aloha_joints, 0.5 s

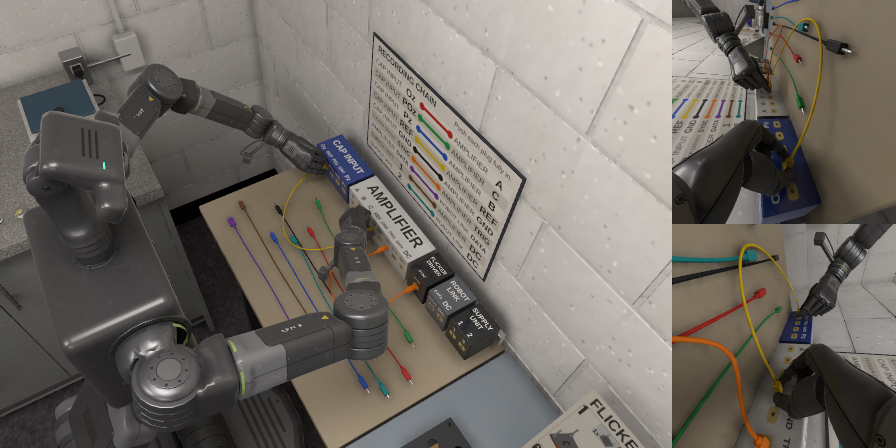R joints 77 5 -117 69 3 -16 38, 573 113 48, 71 5 -70, -1 100 7, 3, tips 14 34 125, 16 60 127, 7 45 63, -10 43 56, -22 42 51. L joints 81 54 -127 63 21 36 5, 572 370 46, 70 -4 -71, -2 100 -8, 2, tips 14 -35 124, 17 -60 126, 7 -45 63, -10 -43 56, -22 -42 51. Torso joints 353. Base. Camera 80 -592 1209, 30 52 -80, 87 -49 0
[1.408, 0.943, -2.213, 1.102, 0.363, 0.631, 0.092, 0.02, 0.014, -0.035, 0.124, 0.017, -0.060, 0.126, 0.007, -0.045, 0.063, -0.010, -0.043, 0.056, -0.022, -0.042, 0.051, 1.338, 0.095, -2.039, 1.204, 0.046, -0.285, 0.655, 0.03, 0.014, 0.034, 0.125, 0.016, 0.060, 0.127, 0.007, 0.045, 0.063, -0.010, 0.043, 0.056, -0.022, 0.042, 0.051, 0.353, 0.000, 0.000, 0.000]

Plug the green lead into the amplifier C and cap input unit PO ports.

[1.414, 1.071, -2.080, 1.410, 0.465, 0.239, 0.031, 0.10, 0.015, -0.029, 0.124, 0.015, -0.064, 0.125, 0.007, -0.044, 0.070, -0.010, -0.041, 0.064, -0.022, -0.040, 0.056, 1.393, 0.132, -2.044, 1.403, 0.130, -0.667, 0.759, 0.10, 0.016, 0.029, 0.125, 0.015, 0.064, 0.125, 0.007, 0.045, 0.071, -0.010, 0.041, 0.064, -0.022, 0.040, 0.057, 0.354, 0.000, 0.000, 0.001]
